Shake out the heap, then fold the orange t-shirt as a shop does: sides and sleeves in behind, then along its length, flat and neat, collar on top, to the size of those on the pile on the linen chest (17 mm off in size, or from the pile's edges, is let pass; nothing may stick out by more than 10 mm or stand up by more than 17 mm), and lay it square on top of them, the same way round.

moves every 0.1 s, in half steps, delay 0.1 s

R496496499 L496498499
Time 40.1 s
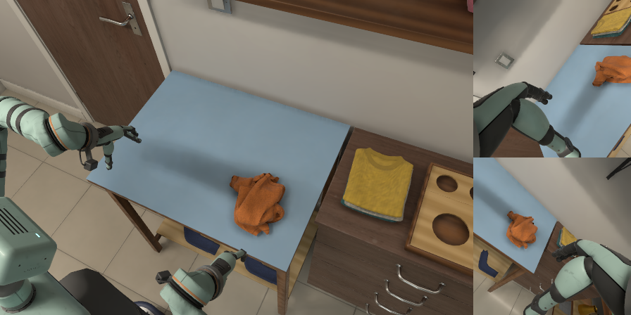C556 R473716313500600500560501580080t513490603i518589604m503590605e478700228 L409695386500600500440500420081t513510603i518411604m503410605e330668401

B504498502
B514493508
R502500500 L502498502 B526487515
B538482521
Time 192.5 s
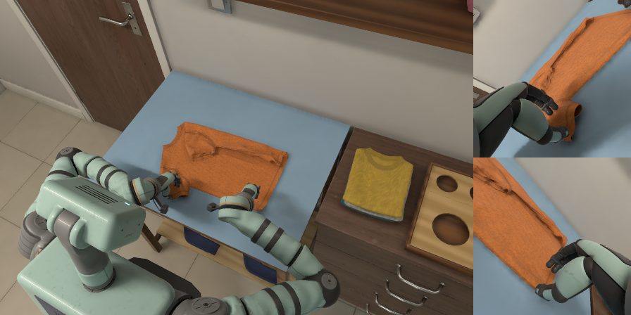C556 R485772385504600508542492590030t513518604i518560605m503561605e528744310 L422772398504600508459509409031t513482604i518439605m504439606e347740410

R497524496 L499524496
R497524496 L499522496
R498522498 L498520498
R500516498 L498516498
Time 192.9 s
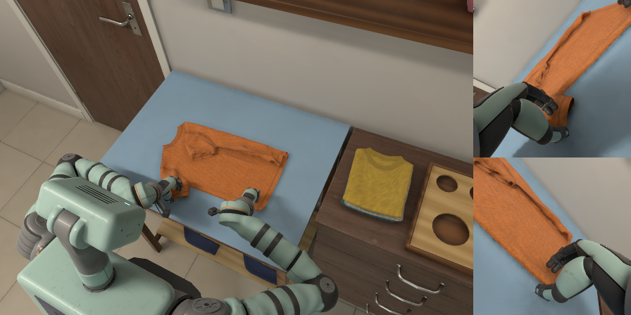C556 R484778385503600508542492591030t513518604i518560605m503561605e526748308 L422778398504600508459509409031t513482604i518439605m504439606e345746408

R500510498 L498512498
R498504498
L498502498
hold
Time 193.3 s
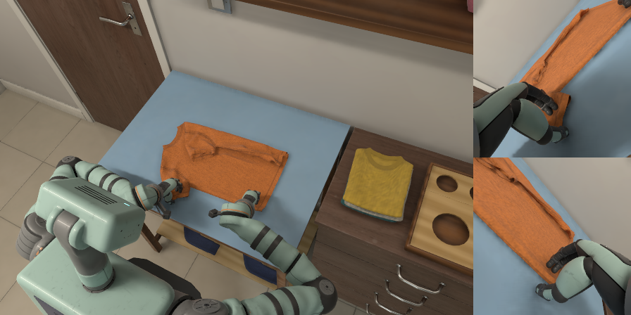C556 R484780384503600508542492590030t512518604i518560605m503561605e526749308 L422779398504600508459509409030t513482604i518439605m504439605e344747407

hold
Rt500502501i500498501m500497500 L500502500t500498500i500503500m500503500
R500500502t500504501i500496501m500495500 L502500502t500495500i500505500m500506500
R501500504i500496500m500495500 L501500504i500505500
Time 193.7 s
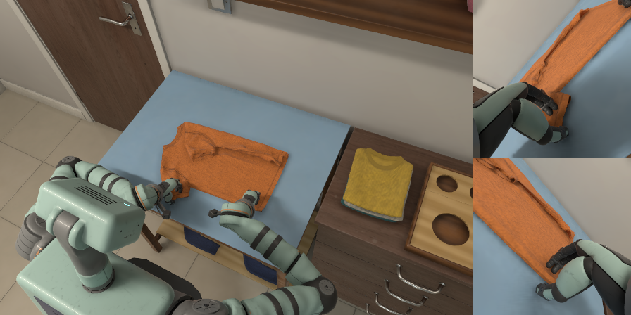C556 R484780384503600508542492590028t512519604i517560605m503560605e526749308 L422779398504600508459508409029t513482604i518440605m504440605e344747407

R503500506t501506500i500493500m500495500 L501498506i500505500m500506500
R503500506t501507500i500494500m500495500 L503498506t500496500i500505500m500506500
R503500506t501507500i500494500m500495500 L503500504t500496500i500505500m500506500
R503498506t500507500i500493500m500494500 L501500504i500505500m500505500
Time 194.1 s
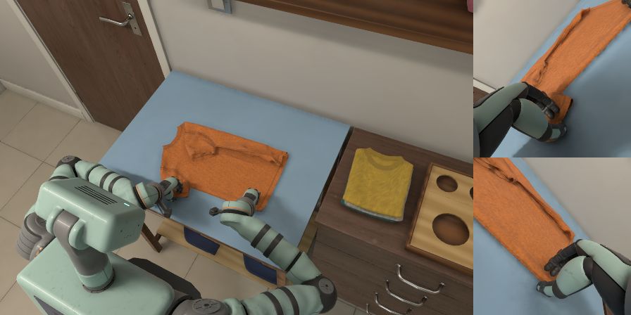C556 R485779386503600507542492591017t513523605i517553606m503553605e526748308 L423779399504600508459509409016t513476604i518447605m504448605e345747407

R501498504t500507500i500493500m500494500 L501500504t500496500i500505500m500506500
R501498504t500507499i500493499m500494499 L501500504t500496500i500505500m500506500
R501498506t500507499i500493499m500494500 L501500504t500496500i500505500m500505500
R501498506t500507499i500494499m500495500 L501500504t500496500i500505500m500506500
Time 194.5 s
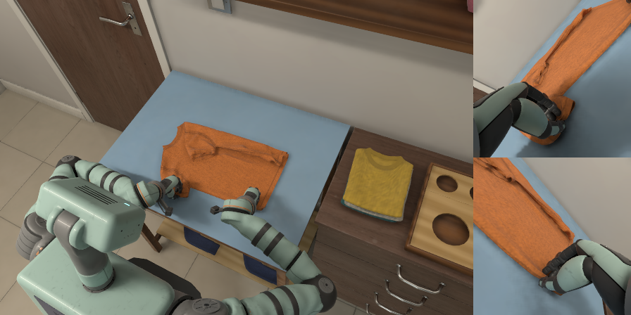C556 R486780387503600508542492590001t513531605i518544606m503546605e526748309 L423779401504600508459509409004t513471604i518454605m504455606e344746407

R502498502i500495499m500495500 Lt500496500i500505500m500506500
R500500500t500506499i500495498m500494499 Lt499495500i500504500m500506500
Rt500510497i499494498m500497498 Lt499494500i500505499
Rt502524490i498485493m501492495 Lt500493499i500505498
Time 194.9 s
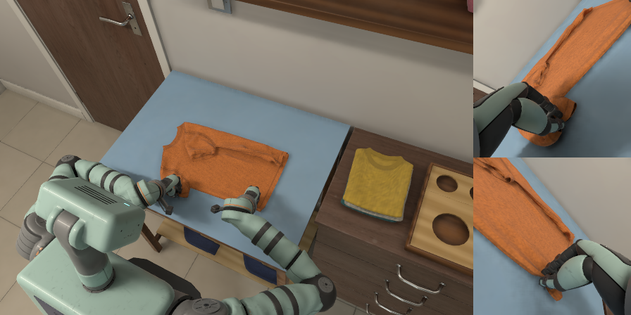C556 R486780388504600508542491590000t513531606i518542606m503543606e526748309 L424779401504600508459509409000t513470606i518458606m503459607e344746407

Rt504536481i497477488m501488493 Lt500489497i499506498m500505498
R500502500t505539477i497475485m501487492 Lt502475489i498515493m501510494
Lt505464480i497523487m502514491
Lt505461477i497525485m502515491
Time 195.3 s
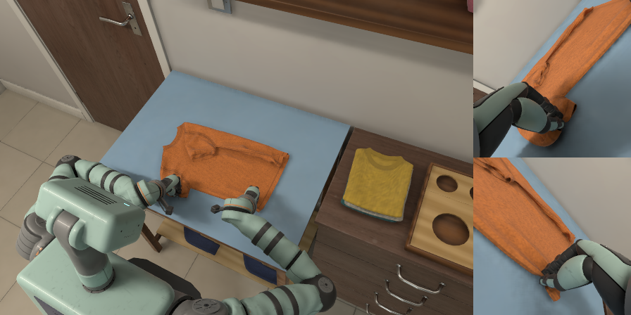C556 R486780388503600508542492591000t513532605i518542605m505543605e526748309 L424779401504600508459509409000t513469605i518459605m503460606e344746407

L500502498
Lt505462477
hold
hold
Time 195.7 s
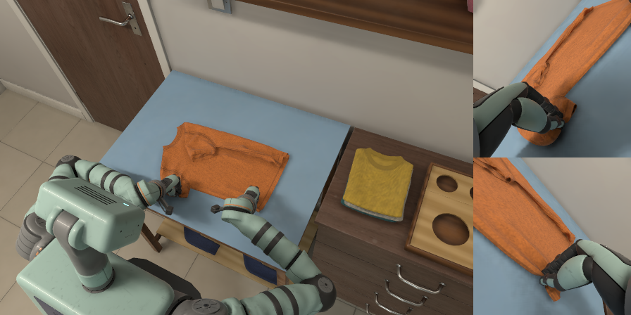C556 R486780388504600508542491591000t513532605i518542605m504543605e526748309 L424779401504600508459509409000t513468605i518459605m503461606e345746407

R500498500 L500496498
R500494500498500502500 L500488500496500501500
R500488500496500501500 L502478502494500503500
R500484502494498501500 L501470504494500503500
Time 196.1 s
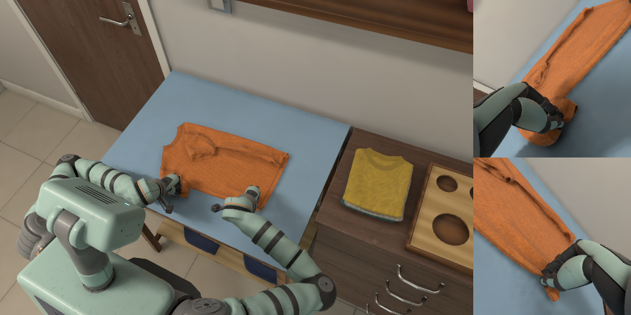C556 R486779388503600506542493591000t513532605i518542605m504543605e526748310 L424777402502600505459506409000t513468605i518459605m503461606e345744408

R500482502494498503500 L503464508494500503500
R501480504492500503500 L507462511492500503500
R503482506492500503500 L508464515492500503500
R503484508491500505500 L509466521492500503500
